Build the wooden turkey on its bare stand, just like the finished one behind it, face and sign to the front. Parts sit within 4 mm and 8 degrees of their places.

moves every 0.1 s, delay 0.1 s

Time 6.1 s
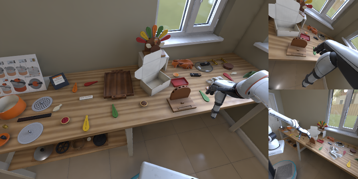C546 R602632353500600501528499596137t521485675i530648677m506649678r482650673l460647646e540532243

hold
Ri499500500m500498500
Ri497500500m500473498r500485502l500497502
Ri494500500m501437479r501441491l502469509
Ri493500499m502422446r502416458l509424494
Rm503443439r503428424l511413455
Rm502476456r501466433l506444432
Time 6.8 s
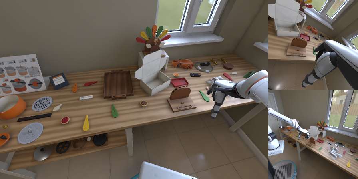C546 R602632353500600501528499596100t521484675i523644678m507567629r484563631l468571639e540532243

Rr501494464l502483451
R500500500m500498491l501501480
Ri499501500m500500493r501501497l501501493
R500499499t500506501i499496500l501501495
Rt500511501i500490500l500501496
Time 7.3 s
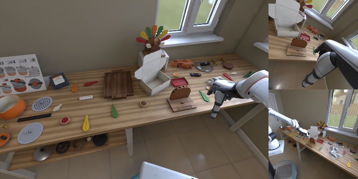C546 R602632353500600501528499596095t521486676i521643678m509562606r486557594l470555586e540532243

Rt500513501i500488500
Rt500513500i500489500
Rt500512500i500488500
Rt500513500i500488500
Rt500513500i500489500
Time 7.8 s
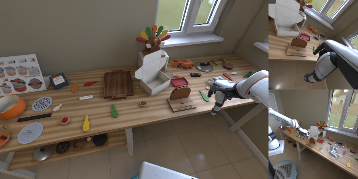C546 R602632353500600501528499596065t522506677i521622678m509562606r486557594l469555585e540532243

Rt500512500i500488495
Rt500510499i500488489
Rt500509494i501488482
Rt500510487i500496491 B500501501
Rt500509484i501497491 B501504509
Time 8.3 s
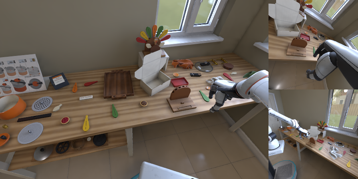C546 R602632353500600501528499596037t522524671i522604662m509562606r486557594l469555585e540532243

Rt500503491 B501511522
Rt501504492i500500501 B502518536
Rt501505495i499500505m500500499r500500499l501500499 B503525549
Rt500502496i500499499m501500500r500499500l501500500 B503530560
Rt499500503i501496497m500500499 B503533567
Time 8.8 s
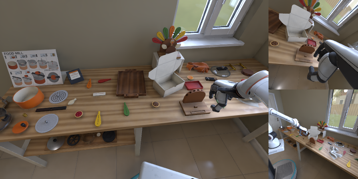C546 R602632353499600501528499596029t523532657i522603662m509562605r486557593l470555584e539532243

Rt500503503i502494495m500500496r500500497l500501497 B503535571
Rt501508500i502491496r500500496l501500496 B503536573
Rt501499497i500502499m500500502r500500501l500500501 B503535571
B503532566
Rr500500503l500500503 B503528558
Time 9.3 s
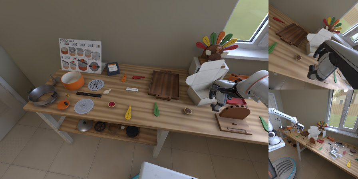C546 R602632353500600500528500596027t523533657i524600658m509562605r486557593l470555584e540532243

B502523546
B502516533
B501509519
hold
hold
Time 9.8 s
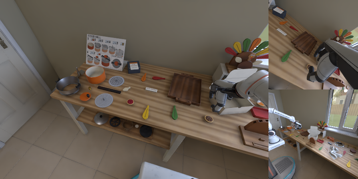C546 R602632353500600500528500596030t523531656i523602658m509562606r486557594l470555585e540532243

hold
hold
hold
R496503512499499500500
R493507527497497499500
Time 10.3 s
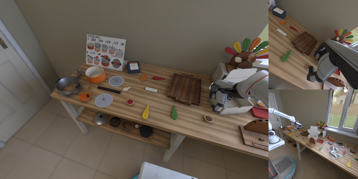C546 R602632355500600500528500596030t523531656i523602658m509562606r486557594l470555585e541531244

R489511540496496498500
R486512547496495498500
R484513550497495498500
R483515551498495497500
R482516551498496496500
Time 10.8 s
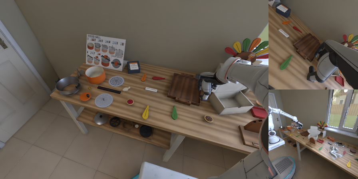C546 R595640379504600492520507598030t523531656i523602658m509562606r486557594l470555585e551533264

R481516552499496496500
R481516550500496496500
R480517549500497495500
R479518549501497495500
R478518548501497495500
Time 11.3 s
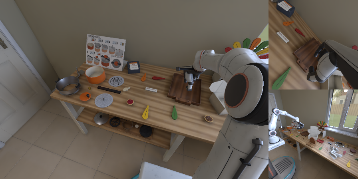C546 R584649406513598488514510598030t523531656i523602658m509562606r486557594l470555585e554542288

R478519547502497494500
R477519547502497494500
R476520546503497494500
R477521545503497493500
R476522545504497493500
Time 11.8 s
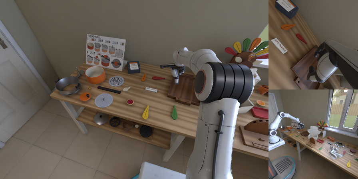C546 R573660432524597489510509599030t523531656i523602658m509562606r486557594l470555585e550557309

R475522544505498493500
R475523543506498492500
R474524543506498491500
R474524540507498492500
R475522536507497492500
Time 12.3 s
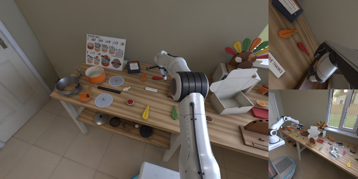C546 R559673455537593497508500600030t523531656i523602658m509562606r486557594l470555585e542578326

R479519530507497493500
R484514522507498495500
R491507512505499497500
hold
R501498500
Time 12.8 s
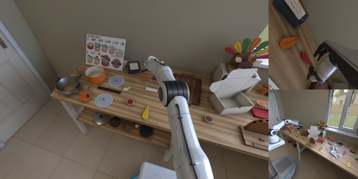C546 R552680466544590504505493600030t523531656i523602658m509562606r486557594l470555585e536591331

hold
hold
hold
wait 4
R501497498
hold
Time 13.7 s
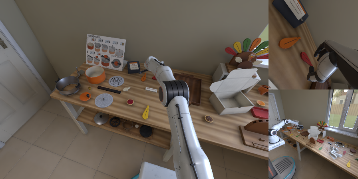C546 R552680466544589505505492600030t523531656i523602658m509562606r486557594l470555585e537590331

hold
hold
R496508505
R490517511
R489522513
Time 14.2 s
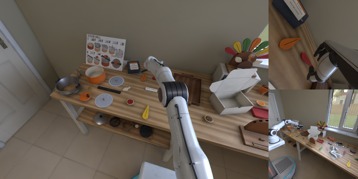C546 R550683468544590505505492600030t523531656i523602658m509562606r486557594l470555585e536597333

R491518511
R496514506
R499512501
R501510499
R501507499
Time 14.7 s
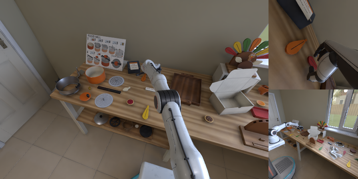C546 R548691472544590505505492600030t523531656i523602658m509562606r486557594l470555585e534609335

hold
R501500499
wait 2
R501501498
R501502498
Rt501500501
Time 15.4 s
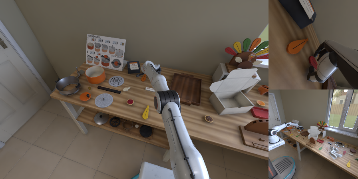C546 R548692472544590505505492600030t522531656i523602658m509562606r486557594l470555585e534610335

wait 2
R502500500t502505499i501496499
R503498501500501500500
R503497501
Ri500496499
Ri500494499
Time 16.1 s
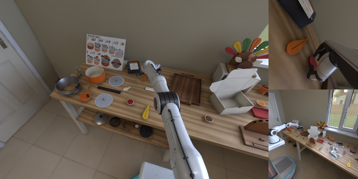C546 R549692472544590504506493600023t524536655i524598657m509562606r486557594l470555585e535612335

Rt500505500
Ri500495500
Ri500495500
Rt500500499i500497499m500500499
Rt500502498i501496498m500500497r500501498l501501498
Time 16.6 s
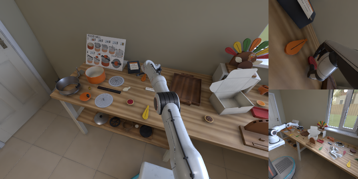C546 R548692472544590504506492600018t524538656i524593657m509562606r486557594l470555585e534612335

Rt501505497i501494497m500500495r500500496l501501496
Rt501506498m500500495r500500496
R501498498t501507498i501494498m500500495r500500496l500500496
R501491499t501508498i501493498m500500496r500501496l500501497
R501483499i501492497m500500496r500501496l500501497
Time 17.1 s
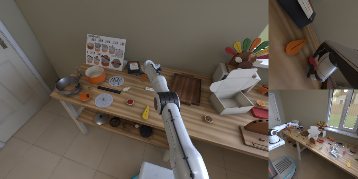C546 R549691472544590504506492600018t524538655i524592657m509562598r486557588l470557579e535612335

R501473499t501509497m500501496r500501497l500501497
R500465499i502491496m500500496r500501497l500501497
R500458499t501508497i501492497m500500496r500501496l500501497
R500456498t501507498i501493497m500501496l500501497
R501461498r499501497l500501497
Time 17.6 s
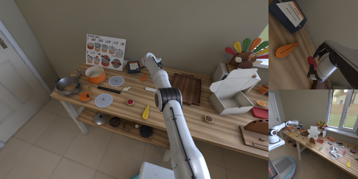C546 R548673473544590505506492600018t524538655i524592657m509563592r486559582l469558575e535602334

R501469498m500501497
R501484497r499502498
R501494498
hold
Rr500501499
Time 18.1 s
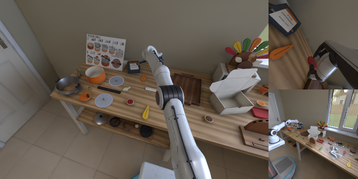C546 R549665473544590504506492600019t524538655i524592657m509564589r485560580l469559573e535600333

B500499500
B497494500
B492484500
B486473499
B481463498
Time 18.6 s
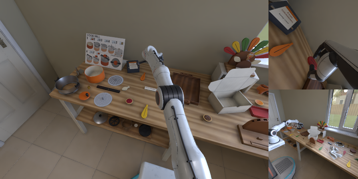C546 R549665472545589504506493600019t524538655i524592657m509564589r486561580l469559572e535599333

B478454498
B475448498
B472444497
B471442497
B472442497
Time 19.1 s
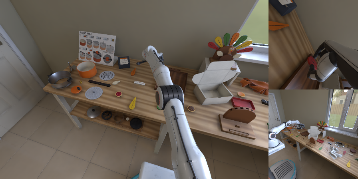C546 R549665472544590504506492600019t524538655i524592657m509564589r486561580l469559572e535600333

B473446498
B475451498
B479459498
B484467498
B489477499
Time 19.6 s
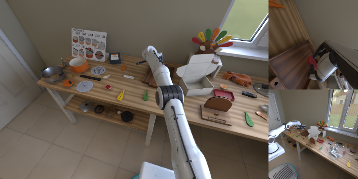C546 R548665473544590505506492600019t524538655i524592657m509564589r486561580l469559572e534600334

B495488499
hold
hold
hold
hold
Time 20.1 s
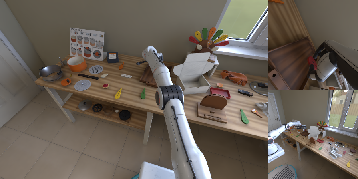C546 R549665473544590504506492600019t524538655i524592657m509564589r486561580l469559572e535600333

hold
hold
hold
R501496492501503504500
R501493484501506508500
R502489476502508511500t501508498i502492497
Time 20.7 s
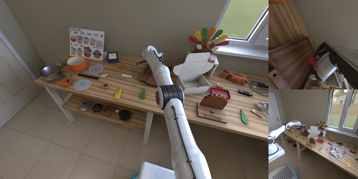C546 R548664471541591504509492599019t524538655i524592657m509564589r486561580l469559572e536592331

R503489470502509512500
R505486464503510514500
R507484460504511515500t501509497i501491496
R512483458504512515500t501511496i501489495
R516484457504512515500t501512496i501488495
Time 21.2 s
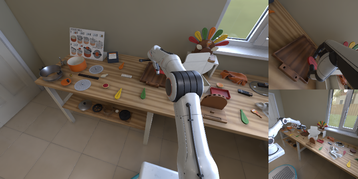C546 R550658453518598505529490595019t524538656i525592657m509564589r486561580l469559572e540564316

R521484459505512514500t501514495i502487494
R526484460505513514500t502515494i503486493
R531486465504513513500
R535489469504514512500
R539492475504515512500
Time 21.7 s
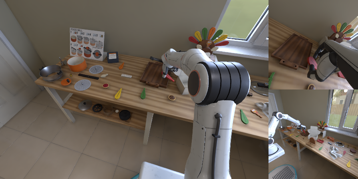C546 R561650434495599515552490585019t524538656i525592657m509564589r486561580l469559572e547547298

R543494479504515511500t502514495i502486494
R546496483503515510500t501513496i501488495
R548497485504516510500t501508497i501492496m500501499r500501499l500501499
R550497487504516510500i501492497
R552499488504516509500t501507497i501493497l501500500
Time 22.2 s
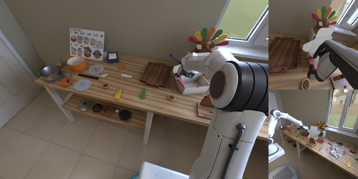C546 R585648425480594527576497565019t524538656i524592657m509564588r486561579l468560572e555544292

R552500490504516508500m500500501
R552500491504516508500t501509497i501492497
R553500491505516509500t501510497i502490496
R553500490505516509500t501509497i501492496
R553501489505517509500t501510497i502490496
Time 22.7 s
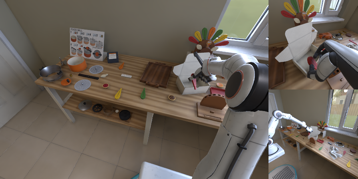C546 R613648421474587542591508540019t524538656i524592657m509564589r486562579l469560572e565546292

R551500489505516509500t501512496i502489495
R551501488505516509500t501513495i502488494
R550500487505516509500t501515495i502487494
R548500484505516509500t502515494i503486493
R546500483506515509500
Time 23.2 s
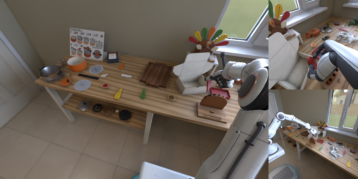C546 R640648416473577557596524513019t524538656i524592656m509564589r486562579l469560572e575550292

R544501481506515510500i502486494
R543501480506515510500
R540501478507514511500
R537502476507514511500
R534501475507514511500
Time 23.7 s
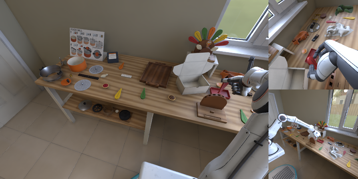C546 R664648406476564573590543492019t524538656i524592656m509564589r486562579l469560572e584553290

R531501474507513511500
R527503472507512512500
R524504471507512513500
R519504470507511513500
R515505469507511513500
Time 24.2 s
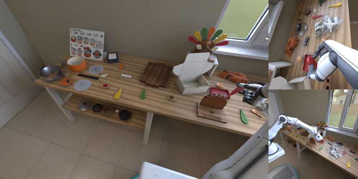C546 R680649393481548586574565480019t524538656i524592656m509564589r486562579l469560572e591555284

R511507469507511514500
R506509469508510514500t502512495i502489495
R501511470508508514500
R497511472507507514500
R492510479505506511500t501510497i501491497m500500499
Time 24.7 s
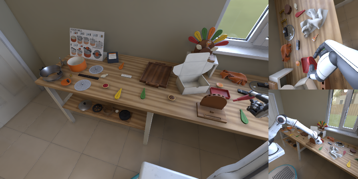C546 R685654377487531594550584479019t524538656i524592656m509564589r486562579l469560572e596555277

R488509488503504507500t501508497i501493497
R490505496
hold
Rt501509497i501492497m500500501
Rt501507497i501493497
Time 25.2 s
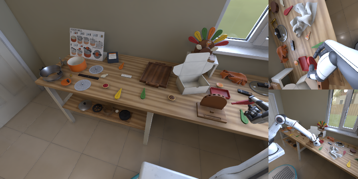C546 R681657373490526596541589480019t524538656i524592657m509564588r486562579l469560572e595554276

hold
hold
R498499500
R497499500
R497499500
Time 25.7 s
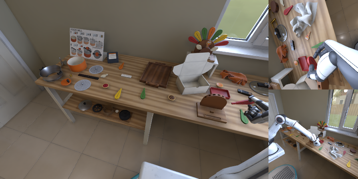C546 R681657373489527596541589480019t524538655i524592657m509564589r486562579l469560572e595554276

R498499500501500501500
hold
R499499499500500500500
R498498501501501499500
R494500505503503500500
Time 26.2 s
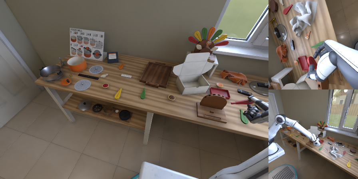C546 R681657374490525596540589481019t524538655i524592657m509564589r486562579l469560572e595554276

R491503507504504501500
R491504506504504500500
R493502504503503500500
R493501502
R493501501
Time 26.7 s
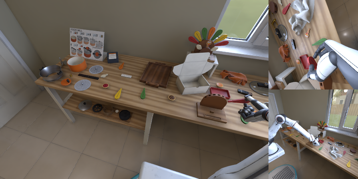C546 R677659377495520598538591484019t524538655i524592657m509564589r486562579l469560572e594553278

R494501501
R496500501
R497500500t500507498
hold
hold
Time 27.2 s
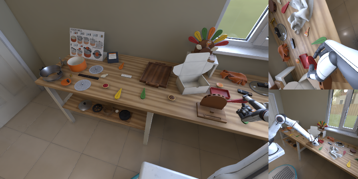C546 R676659377495520598538591484019t525538655i524591656m509564589r486562579l469560572e593553278

R502497498
R505496497
R504497498
R501498499
hold
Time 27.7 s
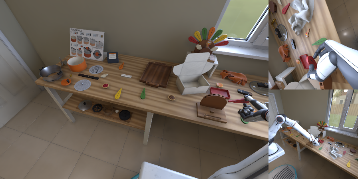C546 R678659377495520598538591484019t525538655i524591656m509564589r486562579l469560572e594553277

hold
R498499500502501497500
R498500500504502495500
R497501499504503495500t500508498i501492497
R497501499503502496500t500509497i501491496
R496501500502501498500t501510497i502490496
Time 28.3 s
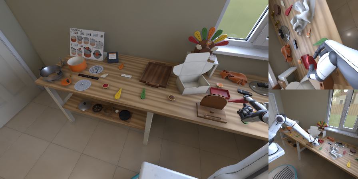C546 R677659377499515599544589487019t524538655i524591656m509564589r486562579l469560572e593553278

R495501500t501512496i502489495
R494501500t500508498i501492497m500500499
R495501500t500507498i501493497
R496500500
Rt501507497
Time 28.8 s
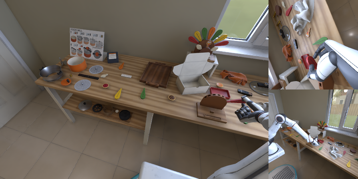C546 R675660377499514599544589487019t524538656i524591656m509564588r486562579l469560572e592553278

hold
hold
R496501501
R491503502
R489504502
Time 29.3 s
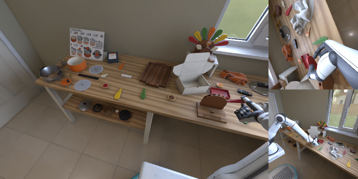C546 R674661378499514599544589487019t524538656i524591656m509564588r486562579l469560572e592553279

R491502502t500505498i501495498
R494502501t500502499i500498499
R498501499t500499500i500501500
R500501499t500498500i500502500
R500501499t500497500i500503500
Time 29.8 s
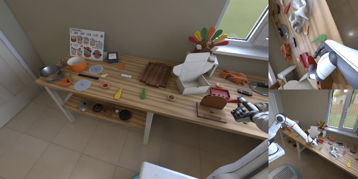C546 R671662378499514599544589487019t524538655i524591656m509564588r486562579l469560572e592553279

Rt500497500i500503500
Rt499496500i499505500m500499503r500499502l500499502
Rt499499500m500498509
Rm500497510r500497508l501497507
R499499498t500501499m500498511r500498505l501498504
